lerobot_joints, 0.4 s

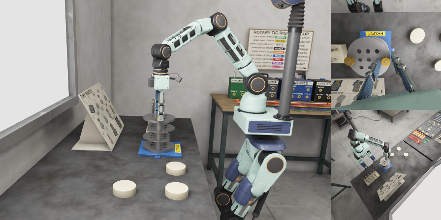R joints 1 35 37 90 -23 63 -153, 510 221 1040, 0 -1 -100, -25 97 -1, 40. Torso joints 396. Base. Camera 476 1469 1360, 1 -97 -23, -100 -1 4
{"j1.pos": 1.1, "j2.pos": 34.8, "j3.pos": 37.3, "j4.pos": 90.1, "j5.pos": -23.4, "j6.pos": 63.3, "j7.pos": -152.6, "grip.pos": 29, "t1.pos": 396.2, "forward.pos": 0.0, "left.pos": 0.0, "turn_left.pos": 0.0}

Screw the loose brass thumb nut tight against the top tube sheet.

{"j1.pos": -4.4, "j2.pos": 32.9, "j3.pos": 28.8, "j4.pos": 89.8, "j5.pos": -17.4, "j6.pos": 62.3, "j7.pos": -123.6, "grip.pos": 0, "t1.pos": 396.3, "forward.pos": 0.1, "left.pos": 0.2, "turn_left.pos": 0.0}
